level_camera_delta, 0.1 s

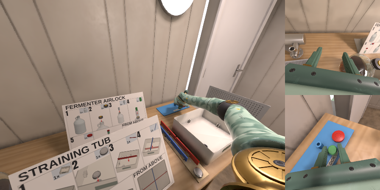R 339 476 710, 28 70 66, 92 0 -39, 30. L -622 186 26, -10 65 76, 99 0 13, 60. Base. Head -38 28. Camera 525, 0 47 88, 100 0 0

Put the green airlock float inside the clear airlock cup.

R500500500500500500477 L500500500
